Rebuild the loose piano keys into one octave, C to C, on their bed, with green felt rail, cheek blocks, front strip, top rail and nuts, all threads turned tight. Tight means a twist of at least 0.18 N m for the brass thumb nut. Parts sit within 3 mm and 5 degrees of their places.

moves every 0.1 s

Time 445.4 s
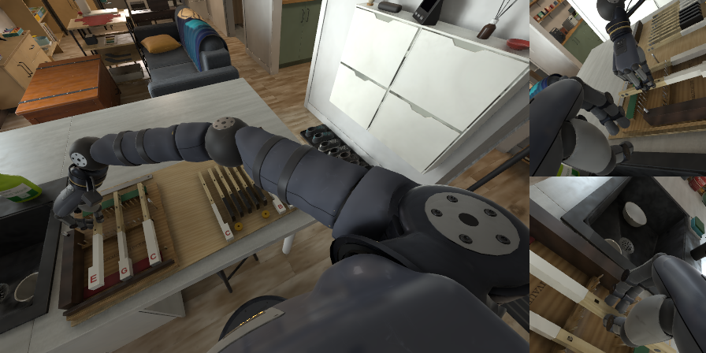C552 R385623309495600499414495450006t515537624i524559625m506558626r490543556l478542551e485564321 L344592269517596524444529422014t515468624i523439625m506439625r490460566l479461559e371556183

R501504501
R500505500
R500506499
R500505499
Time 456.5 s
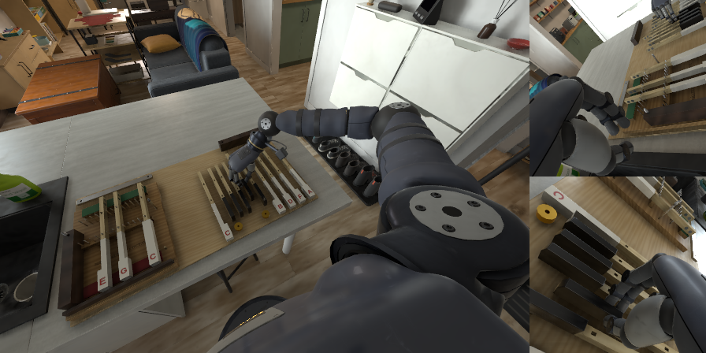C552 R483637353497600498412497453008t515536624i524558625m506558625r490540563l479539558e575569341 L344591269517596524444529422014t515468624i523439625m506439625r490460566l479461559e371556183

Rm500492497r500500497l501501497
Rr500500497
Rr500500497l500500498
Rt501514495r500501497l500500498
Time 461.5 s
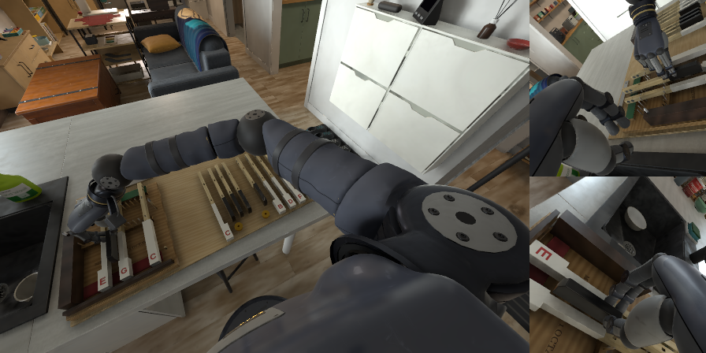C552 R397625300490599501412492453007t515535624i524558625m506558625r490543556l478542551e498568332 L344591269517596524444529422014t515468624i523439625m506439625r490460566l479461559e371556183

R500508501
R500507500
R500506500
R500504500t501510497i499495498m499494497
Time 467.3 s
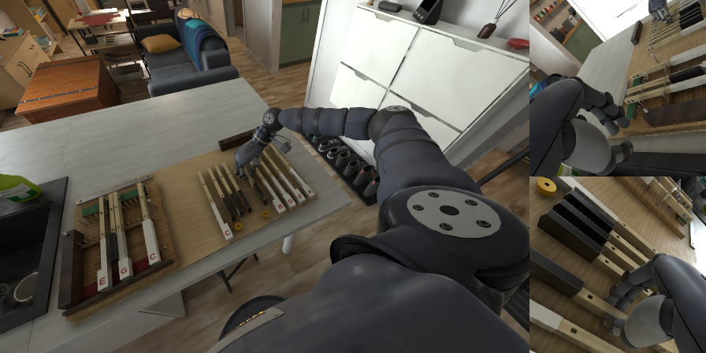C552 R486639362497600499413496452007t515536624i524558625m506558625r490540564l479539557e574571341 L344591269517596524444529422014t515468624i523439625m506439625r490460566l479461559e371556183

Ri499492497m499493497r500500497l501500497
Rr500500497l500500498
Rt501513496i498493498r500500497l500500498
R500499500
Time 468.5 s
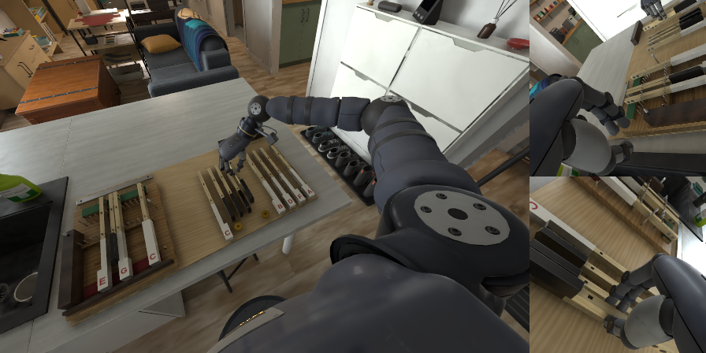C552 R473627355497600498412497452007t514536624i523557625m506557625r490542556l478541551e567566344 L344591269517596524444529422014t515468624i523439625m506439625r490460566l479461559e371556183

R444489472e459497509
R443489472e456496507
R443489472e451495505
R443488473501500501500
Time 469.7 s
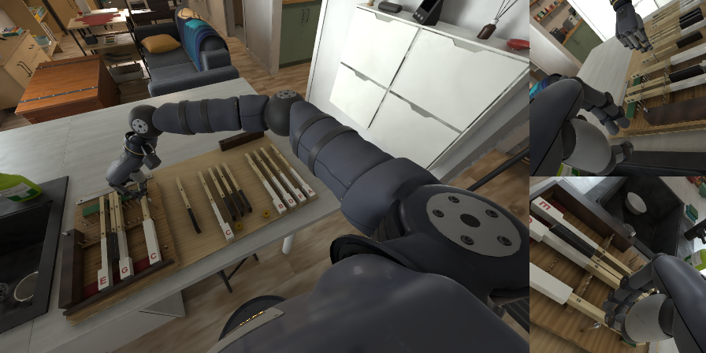C552 R413615326497600499413497452000t515541624i524552626m506552626r490540565l479539559e513562342 L344591269517596524444530422014t515468624i523439625m506439625r490460566l479461559e372556183

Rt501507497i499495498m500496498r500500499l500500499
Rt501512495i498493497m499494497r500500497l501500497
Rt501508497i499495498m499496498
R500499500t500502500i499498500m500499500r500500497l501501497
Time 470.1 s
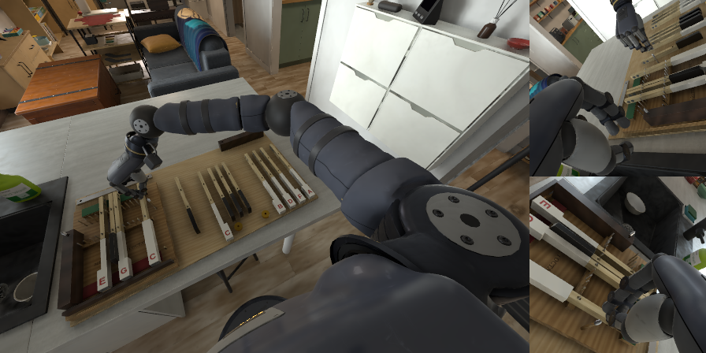C552 R413615327497600499413497452000t515543623i524550625m506550624r490540563l479539557e513562342 L344591269517596524444529422014t515468624i523439625m506439625r490460566l479461559e371556183

R501497500r500500497
R504495502i499498499l500501498
R509498505t501504499r500501498
R516505508500499500500t501504499i500500499r500501499
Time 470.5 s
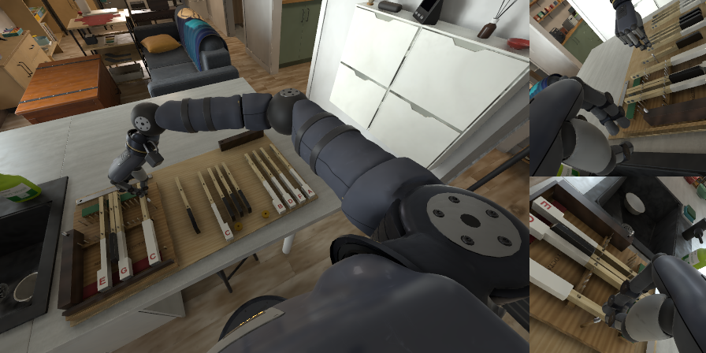C552 R415614328497600499412497452000t514541624i523548625m506551625r490540560l479540554e515562343 L344591269517596524444529422014t515468624i523439625m506439625r490460566l479461559e371556183

R525516512t501500499i501504501m500502500r500500501l500500502
R532525516500499500500t501495500i501510501m500508501r500500502
R534532517t501492500i501512501m500510500
R530533515499499500500r500500502l500500502e524515503
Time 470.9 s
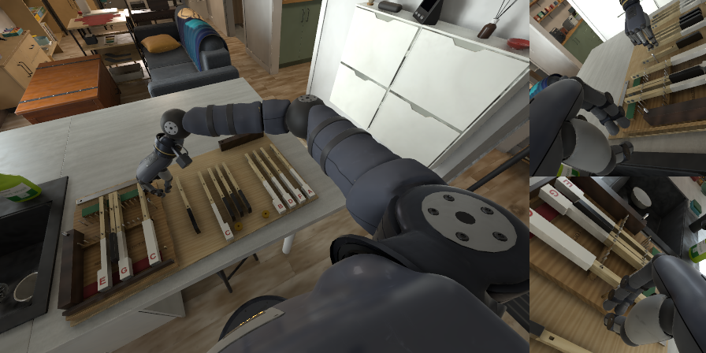C552 R427624334496600499413496451005t515537624i524556626m506558625r490541562l478540556e526567345 L344591269517596524444529422014t515468624i523439625m506439625r490460566l479461559e371556183

R522530511i500506499r500500502
R513523507500499500500r500500502l500500502
R506515503i500501500r500500502
R502508501r500500502
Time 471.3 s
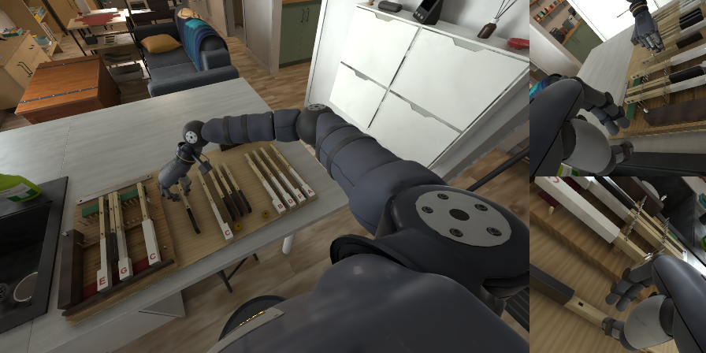C552 R433634337497600498414496449014t515533624i524561625m506561625r490541564l478540558e532572345 L344591269517596524444529422014t515468624i523439625m506439625r490460566l479461559e371556183

Rl500499501
hold
hold
R500503500l501500500
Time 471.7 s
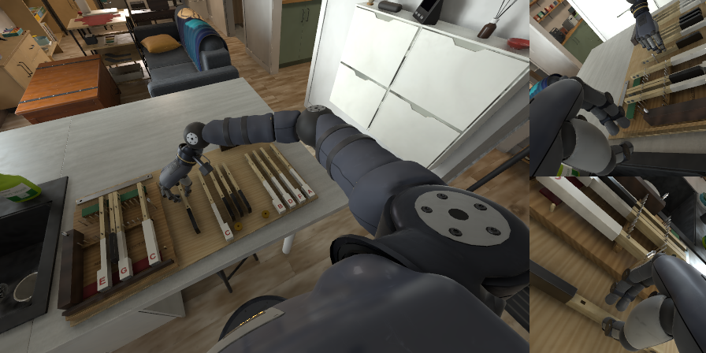C552 R433635337497600498414496449014t515533624i524561626m506561625r490541566l478539559e531573345 L344591269517596524444529422014t515468624i523439625m506439625r490460566l479461559e371556183

R500507500
R500509501
R500508501
R500506500
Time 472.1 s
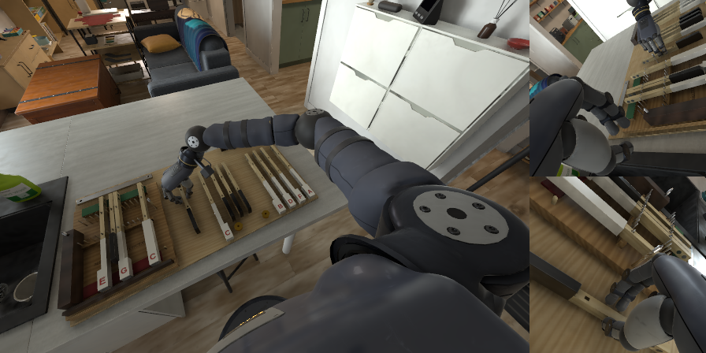C552 R433638337497600498414496449014t515533624i524561626m506561625r490541566l479539559e531574344 L344591269517596524444529422014t515468624i523439625m506439625r490460566l479461559e371556183

R500505499
hold
hold
Rt500504500i500495500m500496500
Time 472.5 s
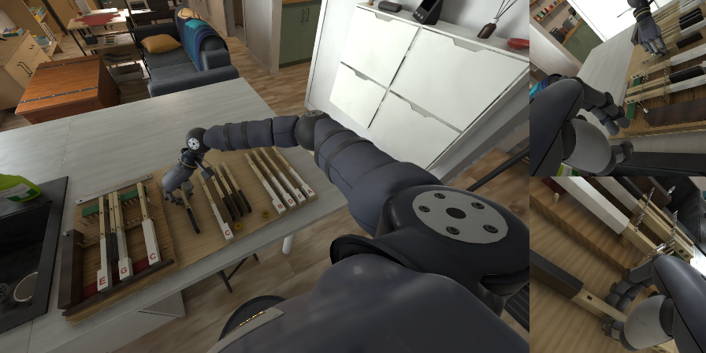C552 R433639337497600498414496449014t515532624i524561626m506561625r490541566l479539559e531575344 L344591269517596524444529422014t515468624i523439625m506439625r490460566l479461559e371556183

Rt500505500i500494500
Rt500501500i500494500m500495500
Ri500498499m500495500
Rt500507498i499496498m500499499
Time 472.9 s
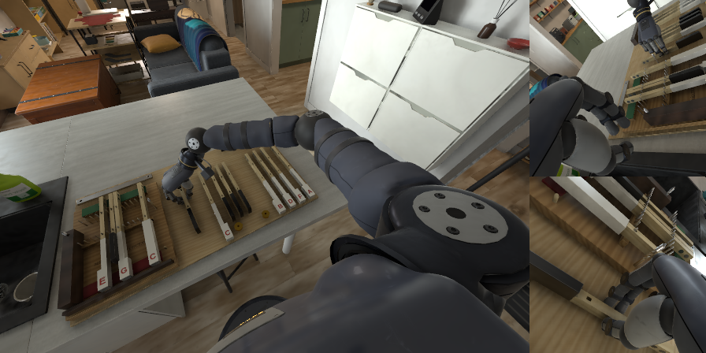C552 R433639337497600498414496449009t515532625i524556626m507556626r490541566l479539559e531575344 L344591269517596524444529422014t515468624i523439625m506439625r490460566l479461559e371556183

Rt501514496i499495498m499498498r500500498l500500498
Rt501519494i498493498m499496497r500500497
Rt502516494l501500497
Rt502515495i498492497m500493497r500500497
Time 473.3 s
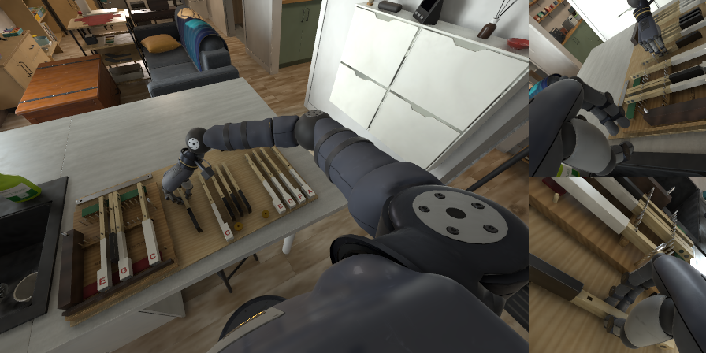C552 R433639337497600498414496449006t515536624i524557626m506558625r490541563l479540557e531575344 L344591269517596524444529422014t515468624i523439625m506439625r490460566l479461559e371556183

Rr500500497l501501498
Rl500500498
R500499500r500500497l500500498
R501495500
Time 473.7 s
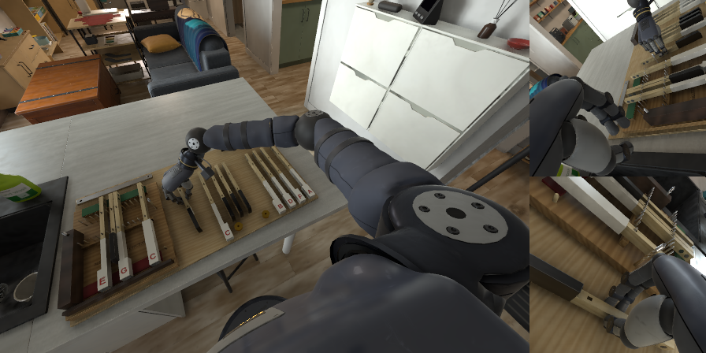C552 R433639337497600498414496449006t515536624i524556626m506558625r490540560l479540554e531575344 L344591269517596524444529422014t515468624i523439625m506439625r490460566l479461559e371556183

R501490500r500501497l500501498
R500482500
R498474499
R493469497r499501498l500501498e495481504
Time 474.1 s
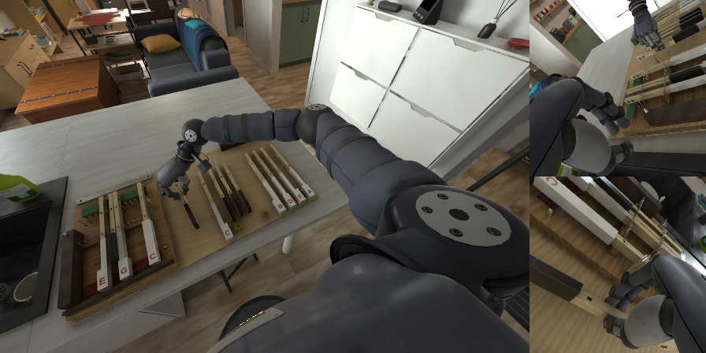C552 R433630337497600499414496450006t515536624i524556626m506558625r490541557l479541552e532572345 L344591269517596524444529422014t515468624i523439625m506439625r490460566l479461559e371556183

R485467493
R473468486500502499500
R462470480500503499500
R454472476500503500500
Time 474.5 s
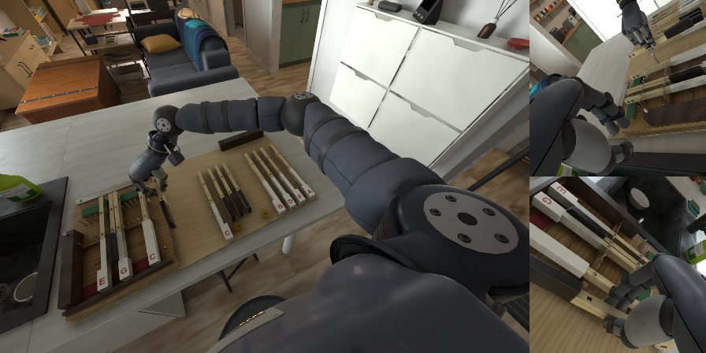C552 R420617330497600498412497452006t515536624i524556626m506558625r490542556l478542551e522564344 L344591269517596524444529422014t515468624i523439625m506439625r490460566l479461559e371556183

R451476475500503500500e455485485
R457484478500503500500e460486484
R466494482500503501500
R478507488
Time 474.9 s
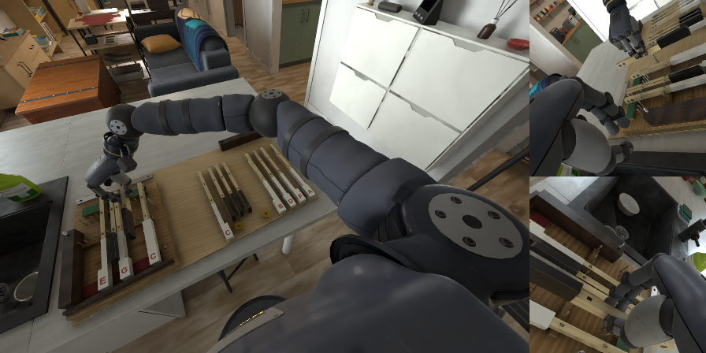C552 R403612322497600498411497455006t515536624i524556626m506558625r490542556l478542551e505560338 L344591269517596524444529422014t515468624i523439625m506439625r490460566l479461559e371556183

R488517494501501501500
R496523498
R499523500
R500518500
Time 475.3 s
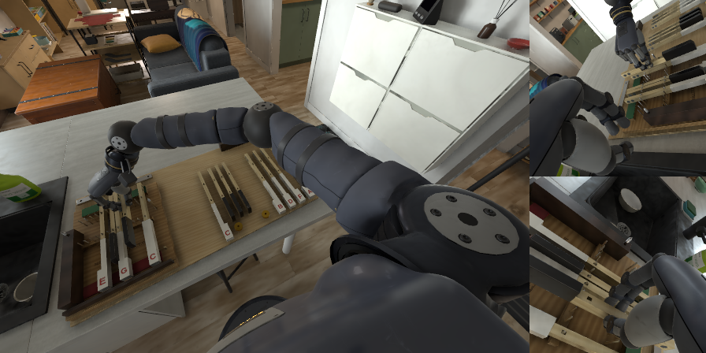C552 R401622321497600499410497456006t515536624i524556626m506558625r490542556l478542551e501565335 L344591269517596524444529422014t515468624i523439625m506439625r490460566l479461559e371556183

R501511500
R501505500
Rt503514495r500501500
hold
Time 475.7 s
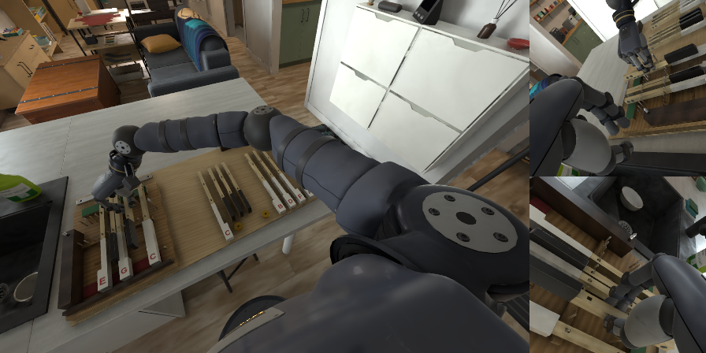C552 R401624321497600499410497456006t515536624i524556626m506558625r490542556l478542551e501567335 L344591269517596524444529422014t515468624i523439625m506439625r490460566l479461559e371556183

hold
R500500500498501502500
R501501501496502504500
R501503501
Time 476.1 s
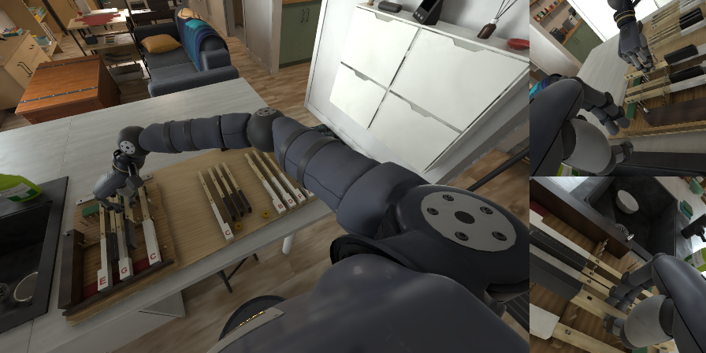C552 R401624321493600496410492458006t515535624i524556626m506557625r490543556l478542551e503568336 L344591269517596524444529422014t515468624i523439625m506439625r490460566l479461559e371556183

R501504501499500501500
R500505500
R500506500
R499505499
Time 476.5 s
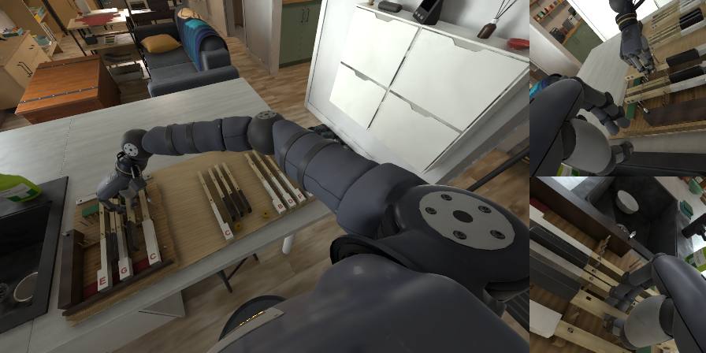C552 R401626321493600496410492457006t515535624i524556626m506557625r490543556l478542551e503570335 L344591269517596524444529422014t515468624i523439625m506439625r490460566l479461559e371556183

R500504500
hold
hold
hold
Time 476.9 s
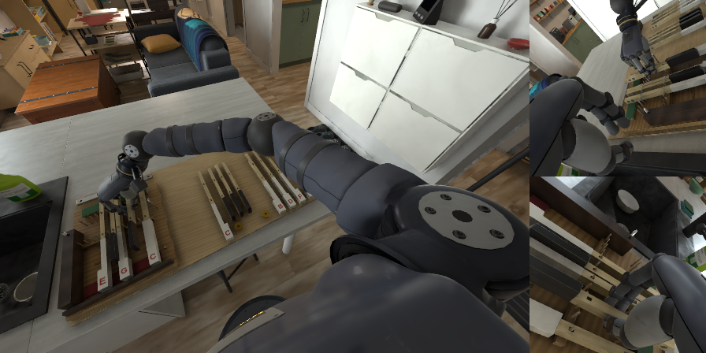C552 R401627321493600496410492457006t515535624i524556626m506557625r490543556l478542551e503571335 L344591269517596524444529422014t515468624i523439625m506439625r490460566l479461559e371556183

hold
hold
R501503499
R500506499500499499500
R500508500
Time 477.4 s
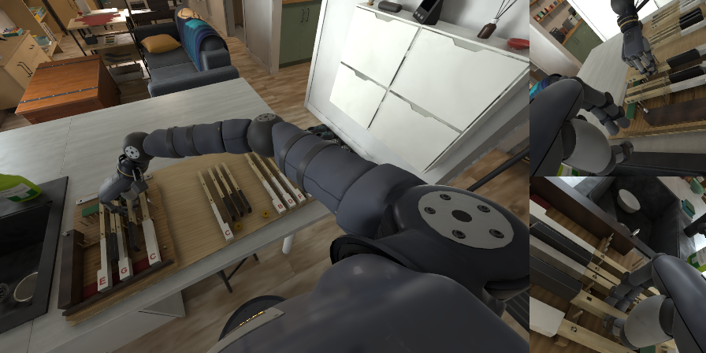C552 R401628321494600496410492457006t515535624i524556626m506557625r490543556l478542551e503571334 L344591269517596524444529422014t515468624i523439625m506439625r490460566l479461559e371556183

R500506500
R500505500
R501503500t502511497i499495498m499495497e500500500
Rt501504499i500498499m500498499e500498501
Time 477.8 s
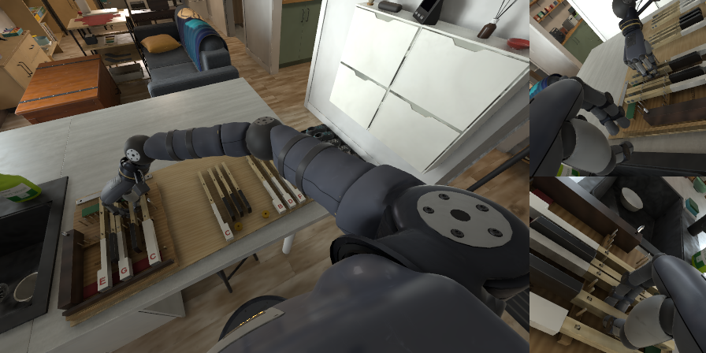C552 R401631321494600496410493457007t515535624i524556626m506557625r490543556l478542551e502572334 L344591269517596524444529422014t515468624i523439625m506439625r490460566l479461559e371556183

Rt500499500i500501500m500501500
R500500500t500498500i500502500m500502500
Rt500497500i500503500m500503500
hold
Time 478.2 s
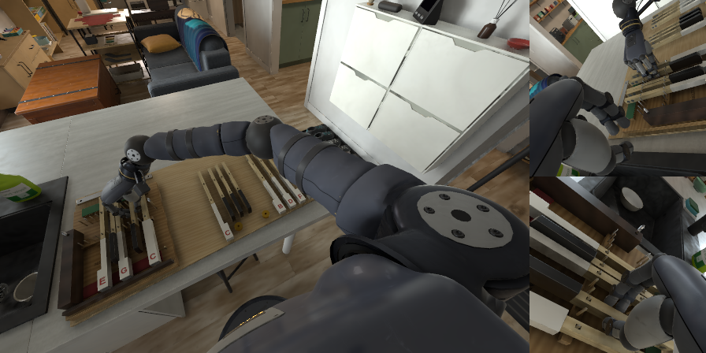C552 R401631321494600496410493457012t515533624i524559626m506560625r490543556l478542551e502572334 L344591269517596524444529422014t515468624i523439625m506439625r490460566l479461559e371556183

Rt500499500i500503500r500500501l500500501
Rt500501500r500500503l500499504
Rt500501500r500499503l500499503
Rr500498506l501498505
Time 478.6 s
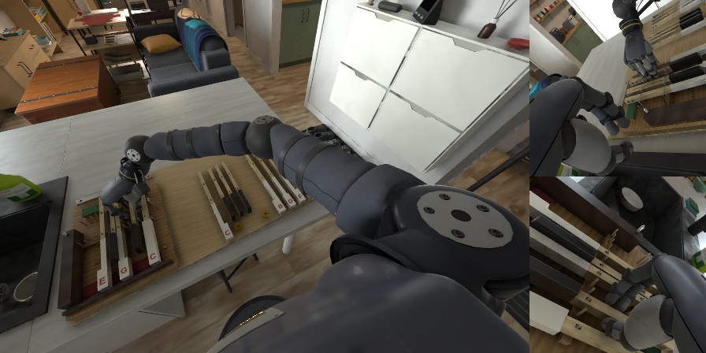C552 R401631321494600496410493457014t515532624i524561626m506561625r490542559l478541554e502572334 L344591269517596524444529422014t515468624i523439625m506439625r490460566l479461559e371556183

Rr500499504l500499503
Rr500500504l500500503
Rr500500502l500500502
R500499500r500500502
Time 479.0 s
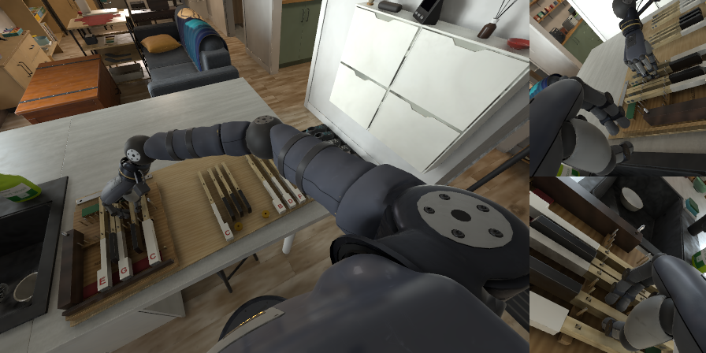C552 R401631321494600496410493457014t515532624i524562626m506561625r490541564l478540558e502572334 L344591269517596524444529422014t515468624i523439625m506439625r490460566l479461559e371556183

R500495500r500500502l501500501
R500490500l501500501
R501482500r500499501
R502475501r500499501
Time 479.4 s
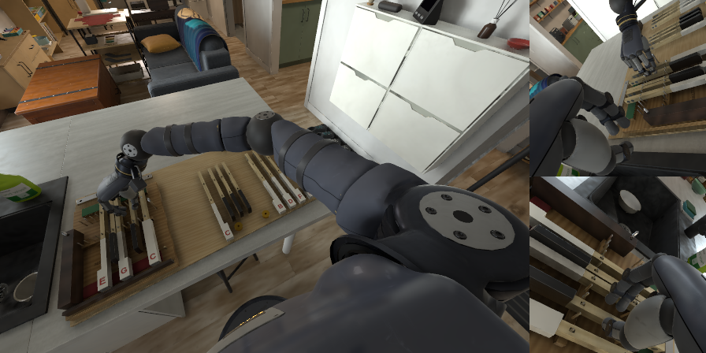C552 R401625321494600496410493457014t515532624i524562626m506561625r490540566l479540559e503570335 L344591269517596524444529422014t515468624i523439625m506439625r490460566l479461559e371556183

R506471503
R512473505e512483511
R525482512e524486516
R537493517500499500500
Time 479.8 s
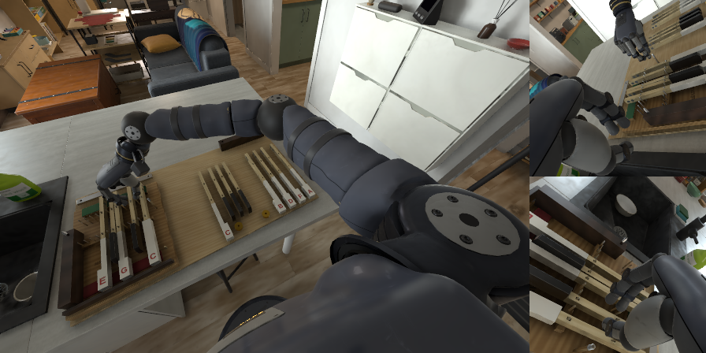C552 R409616325494600496410493457014t515532624i524562626m506561625r490540566l479540559e509563340 L344591269517596524444530422014t515468624i523439625m506439625r490460566l479461559e371556183

R548503523
R555509526500499499500
R558511527e554503513
R559512526500499499500e554503509
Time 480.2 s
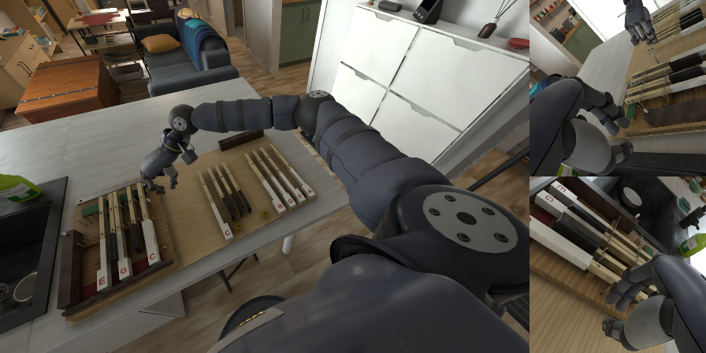C552 R432619335494600497411493456014t515532624i524562626m506561625r490540566l479540559e530565346 L344591269517596524444529422014t515468624i523439625m506439625r490460566l479461559e371556183

R559513526500498499500e552503505
R558512527
R558512527500499499500
R558512527500499499500
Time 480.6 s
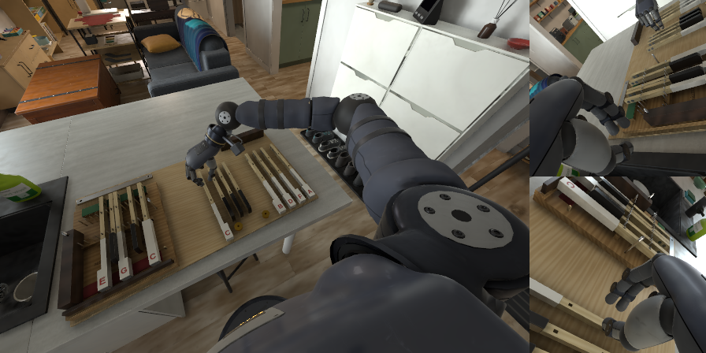C552 R457625346495600497411494454014t515532624i524562626m506561625r490540566l479540559e553567347 L344591269517596524444530422014t515468624i523439625m506439625r490460566l479461559e371556183

R558512527501499498500
R558512527e541498491
R557512526500499499500e539497489
R555512525500499499500e533498489
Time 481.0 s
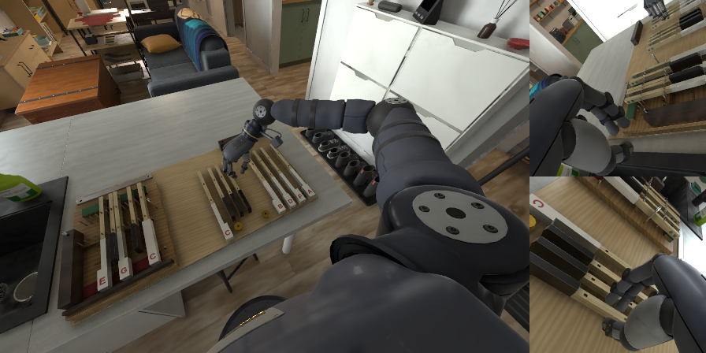C552 R481630357496600498412495453014t515532624i524562626m506561625r490540566l479540559e572567343 L344591269517596524444530422014t515468624i523439625m506439625r490460566l479461559e371556183

R547512522500499499500e526499490
R537511517e518500492
R523508511
R512506506
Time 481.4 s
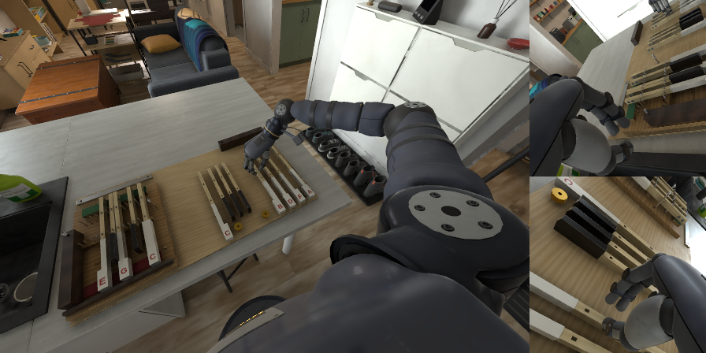C552 R495634364497600498412496452014t515532624i524562626m506561625r490540566l479540559e580567339 L344591269517596524444529422014t515468624i523439625m506439625r490460566l479461559e371556183

hold
R501501500
hold
hold
R500503500
